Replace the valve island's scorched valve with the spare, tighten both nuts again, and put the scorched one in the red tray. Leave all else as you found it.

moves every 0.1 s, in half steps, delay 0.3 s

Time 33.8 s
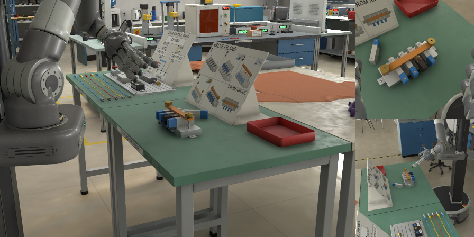C517 R472568635577560479476497403152t500408676i530590678m500590678r470590678e435477566

hold
Ri500503499r500503499
Ri500513494r500513494
Ri500520490r500520490
Ri500528483r500528483
Ri500522485r500522485
Ri500512491r500512491
Ri500506495r500506495
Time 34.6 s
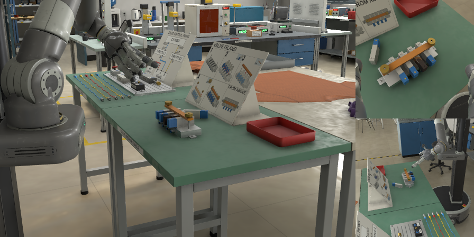C517 R472568635577560479476497403152t500408676i530611668m500590678r470611668e435477566

Ri500503497r500503497
hold
Ri500502498r500502498 B500500504
Ri500504496r500504496 B500500513
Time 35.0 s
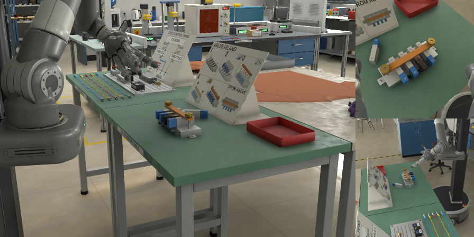C517 R472568635577560479476497403152t500407676i530623658m500590678r470623658e435477566

Ri500504496r500504496 B500500526
B500500539
R496500501i500504496r500504496 B500500550
B500500559
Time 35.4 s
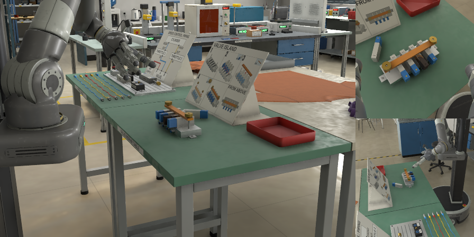C517 R465568639578560483481497402152t500407676i530622659m500590678r470622659e433477568

B500500567
B500500572
B500500574
B500500574
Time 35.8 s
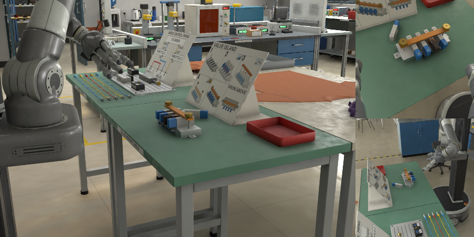C517 R444568649580560496497497400152t500407676i530622660m500590678r470622660e422477573

B500500572
B500500568
B500500561
B500500551
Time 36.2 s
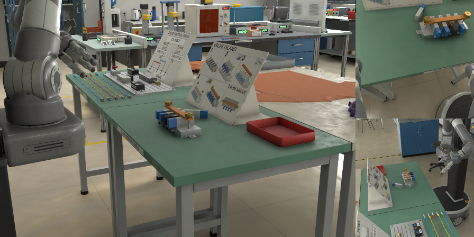C517 R411568656579560514519497402152t500407676i530622660m500590678r470622660e408477577

B500500541
B500500529
B500500516
R504498501
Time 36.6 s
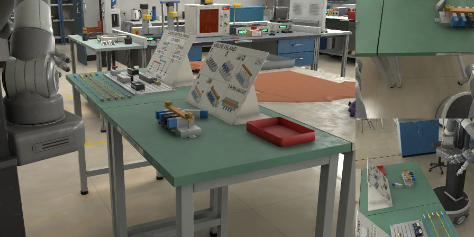C517 R388568656576560526535497406152t500407676i530622660m500590678r470622660e397477578

hold
R502500500
hold
hold
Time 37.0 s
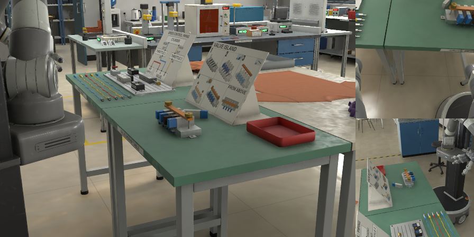C517 R384568656575560529538497407152t500407676i530622660m500590678r470622660e395477578

hold
R500496500
R500486500e500486500
R500470500e500468500
R500456498e500458500
R500448498e501454496
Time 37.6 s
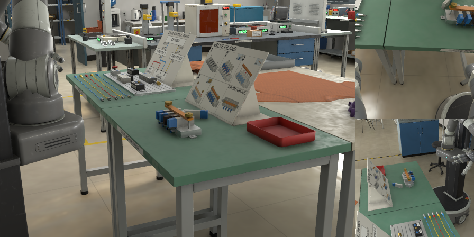C517 R384566656575560529538497407152t500407676i530622660m500590678r470622660e395476578

R500450500e501456496
R500456500e500458498
R502460500e500460500
R502462500e500460502
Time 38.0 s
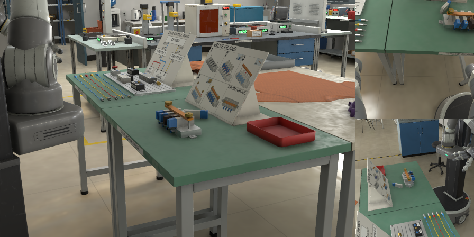C517 R384557656575560529538497407152t500407676i530622660m500590678r470622660e395466577

R500462500e500460502
R500466500e499462504
R500480500e499472506
hold
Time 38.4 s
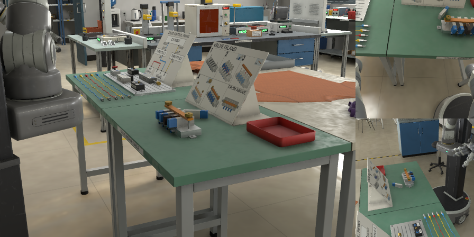C517 R384547656575560529538497407152t500407676i530622660m500590678r470622660e395457577

hold
hold
hold
R500498498
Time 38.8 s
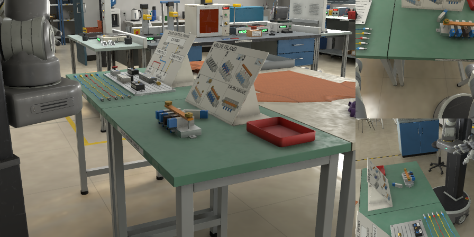C517 R384545656575560528538497407152t500407676i530622660m500590678r470622660e395453578

hold
R500500500
R500502500502500502500
R500504502504500503500
R502504502503502505500
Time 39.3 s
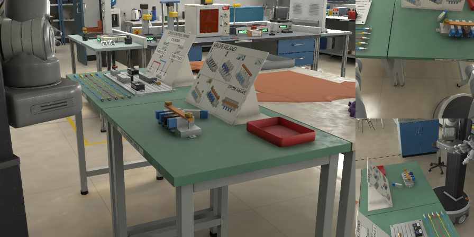C517 R384544656575560529538497407152t500407676i530622660m500590678r470622660e395453578

R502506502505502505500
R501508504507500507500
R499510504507500507500e500494490
R499510504507502509500e498494489
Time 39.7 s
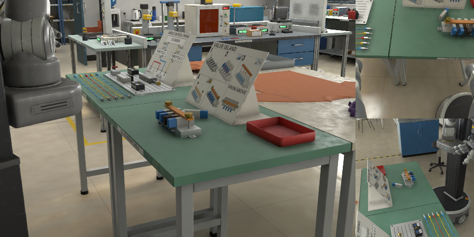C517 R384546657573561530537501407152t500407676i530622660m500590678r470622660e396453578

R497512506508502511500e502494490
R499512508510500512500e504492488
R501514508510500514500e504492488
R499514508510500514500e504490488
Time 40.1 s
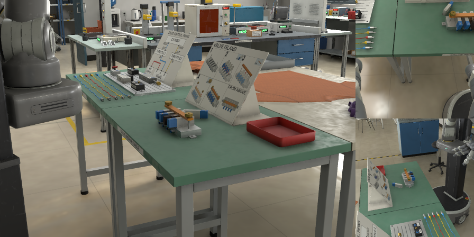C517 R384548658570564532536508407152t500407676i530622660m500590678r470622660e396452576

R496514510512500516500e504490487
R494516509513500518500e505490485
R494516509511500518500e505490485
R494516511511500520500e505490485
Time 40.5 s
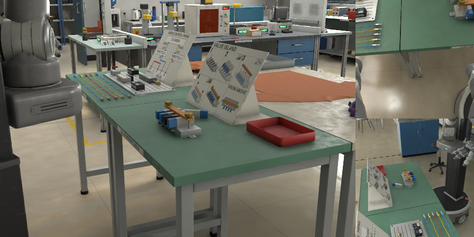C517 R383552660562568538534520408152t500407676i530622660m500590678r470622660e396450574

R492516511513500520500e507490483
R492514511513498522500e507488483
R490514511513498522500e507488481
R488512510512498524500e507488481
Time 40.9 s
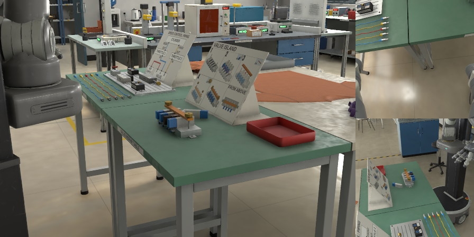C517 R381556663553573544529534410152t500407676i530622660m500590678r470622660e397448570

R486512510510498526500e507488479
R484510510510496526500e506488479
R483510505510496526500e508488477
R481508503510496528500e508488477
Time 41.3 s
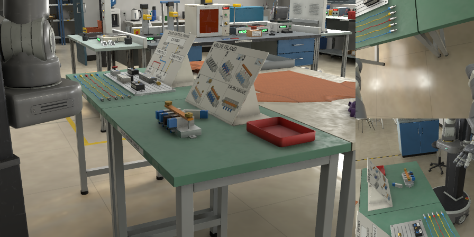C517 R379558665540576551524545414152t500407676i530622660m500590678r470622660e398446567

R481506503509494530500e508488475
R480504499507494530500e508488475
R480502497507494530500e508488475
R482500497507494532500e510488477
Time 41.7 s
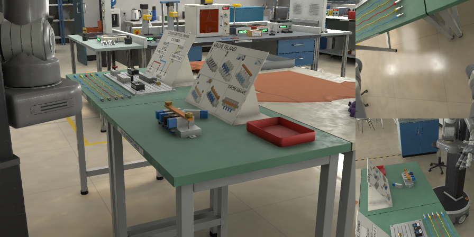C517 R374561667523579557515555418152t500407676i530622660m500590678r470622660e400443562

R490496496505494529500e512490476
R500492498503494529500e514490476
R516490501504496527500e516490476
R538488502504496523500e522492479
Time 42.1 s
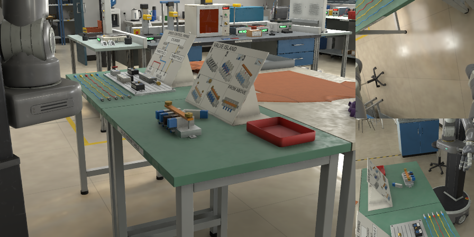C517 R370561666503578562505562422152t500407676i530622660m500590678r470622660e402441557

R562488506503498519500e523492483
R580490507502500512500e522494487
R588494506
R597496504500502500500
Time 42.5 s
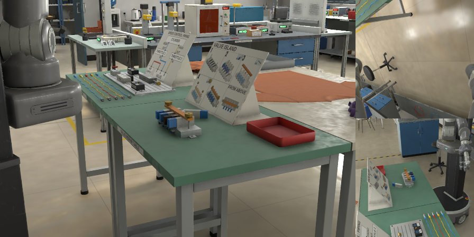C517 R375559667487576564496564423152t500407676i530622660m500590678r470622660e406439552

R602498498496504497500e524498492
R605502493494506497500e524498492
R614504486495506495500e524498492
R613506478493506495500e522498491
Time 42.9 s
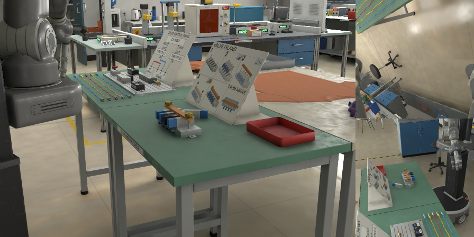C517 R394557668485575565492565424152t500407676i530622660m500590678r470622660e411439550

R608506473491506494500e520498491
R604508468491506494500e518500491
R602510460491508494500e516500490
R601512454489508494500e516498490
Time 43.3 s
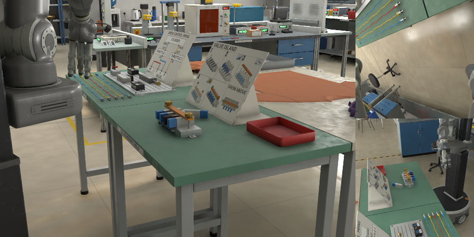C517 R418558664490578562491561421152t500407676i530622660m500590678r470622660e416438548

R597512449487508494500e516498490
R594512446487510494500e514500490
R591512442487510494500e512500490
R585510439485510493500e512500490
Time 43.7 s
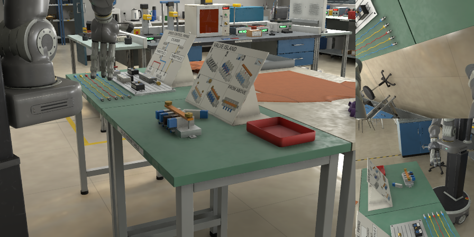C517 R444561654497584555489554417152t500407676i530622660m500590678r470622660e419438546

R581510436485510493500
R577510436485510495500
R571510435485510495500
R567508436485510493500e512500490
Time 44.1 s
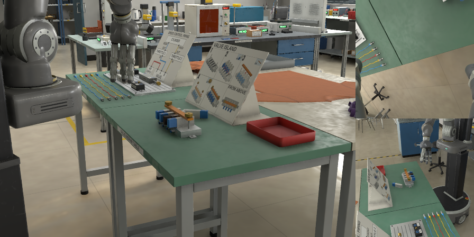C517 R461563642504588547485547413152t500407676i530622660m500590678r470622660e422438543

R561508435487510496500
R559506437487510496500
R550504441487508496500
R545502445488508496500
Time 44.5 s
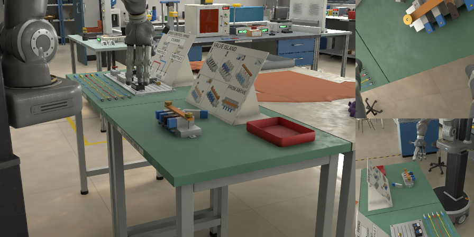C517 R479565625511593536480537410152t500407676i530622660m500590678r470622660e424438541

R543502446488508496500e508500491
R539502450488508496500e508500491
R532502455490508496500e505500493
R527502460492506497500
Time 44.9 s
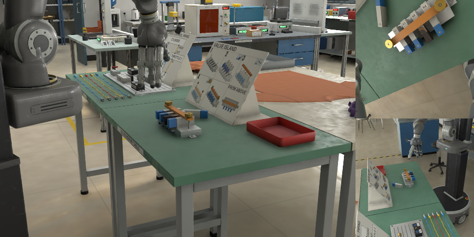C517 R488566614515595528476531408152t500407676i530622660m500590678r470622660e425437539

R524500465492506497500
R519500471494506499500
R514500478494504499500
R511500484
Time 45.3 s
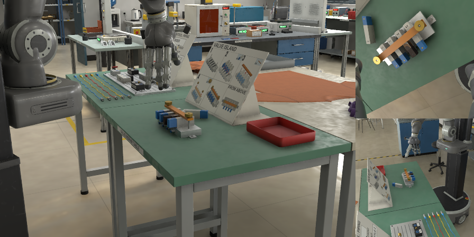C517 R495566604518596521471526408152t500407676i530622660m500590678r470622660e426437538

R506500491
R503500494
hold
hold
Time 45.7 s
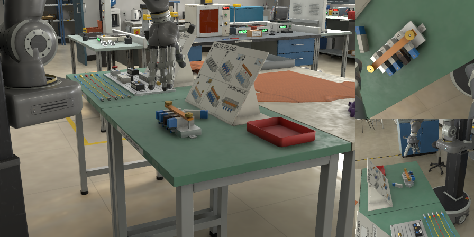C517 R498566599519597517469523408152t500407676i530622660m500590678r470622660e426437538

R500500500500502500500
R502502502500504500500
R502506502500508502500t500504500i500503497m500496500r500503497
R505512505499514506500t500512500m500488500
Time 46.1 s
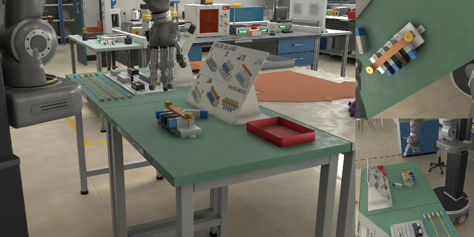C517 R498566599519597517469523408152t500407676i530622660m500590678r470622660e426437538

R507516507501520506500
R509520508501524508500t500510499m500490499
R509522508501528508500t500508499m500489499
R511522508501528508500t500507500m500489500
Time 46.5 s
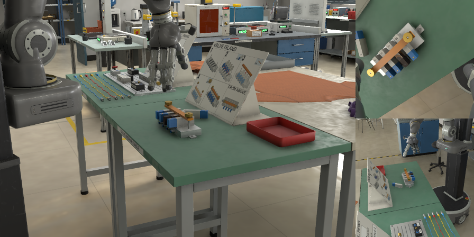C517 R499569600518597515459522412139t500417677i530621660m500580679r470621660e429438540

R511522510501528508500t500507500m500488500
R509522510501528508500t500507500m500487500
R509522508499528508500t500507500m500488500
R511520508499526506500t500508500m500488500
